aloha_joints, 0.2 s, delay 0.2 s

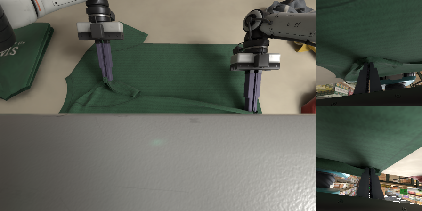R joints 80 36 -113 64 -58 113 -153, 326 -297 846, -85 0 -52, 0 -100 -1, 3. L joints 82 14 -107 42 120 -111 29, 436 175 857, -69 -1 -72, 1 -100 1, 4. Torso joints 356. Base. Head 0 66. Camera 129 0 1301, 41 0 -91, 0 -100 0
[1.436, 0.237, -1.860, 0.731, 2.091, -1.931, 0.508, 0.03, 1.401, 0.623, -1.980, 1.124, -1.006, 1.972, -2.671, 0.02, 0.356, 0.000, 0.000, 0.000, 0.000, 1.150]

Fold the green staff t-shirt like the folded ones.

[1.413, 0.197, -1.867, 0.659, 2.072, -1.941, 0.470, 0.03, 1.390, 0.613, -1.980, 1.104, -1.013, 1.967, -2.683, 0.03, 0.355, 0.000, 0.000, 0.000, 0.000, 1.150]
